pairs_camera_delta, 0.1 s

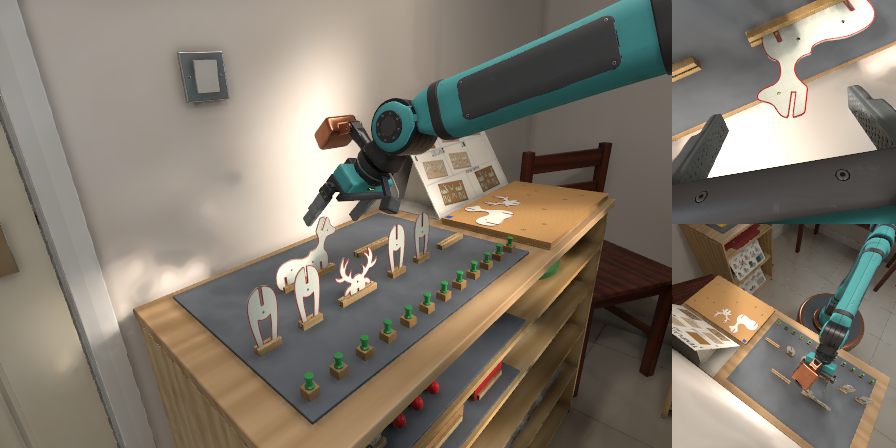R -3 -15 746, -50 61 61, -73 8 -68, 110. Base. Camera 377, -6 -93 -35

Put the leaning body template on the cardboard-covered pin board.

position x=+0 y=+0 z=+1 grip=-40 | base forward=+0 left=+0 turn_left=+0.0
